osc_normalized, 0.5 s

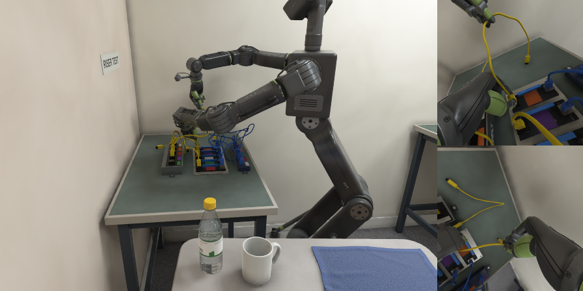R 547 -110 197, -48 14 -87, 63 -63 -45, 0, tips 15 40 125, 23 49 125, 6 52 125, -10 43 56, -22 42 51. L 528 9 47, -23 -18 -96, -42 90 -7, 0, tips 16 -38 123, 16 -57 125, 7 -45 63, -10 -43 56, -22 -42 51. Base. Camera 13 1293 553, 28 -89 -35, -96 -30 -1

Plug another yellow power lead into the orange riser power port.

[0.000, 0.000, 0.000, 0.000, 0.000, 0.000, 1.00, 0.000, 0.000, 0.000, 0.000, 0.000, 0.000, 0.000, 0.000, 0.000, 0.000, 0.000, 0.000, 0.000, 0.000, 0.000, -0.002, 0.006, 0.005, 0.000, 0.000, 0.000, 1.00, 0.000, 0.000, 0.000, 0.000, 0.000, 0.000, 0.000, 0.000, 0.000, 0.000, 0.000, 0.000, 0.000, 0.000, 0.000, 0.000, 0.000, 0.000]
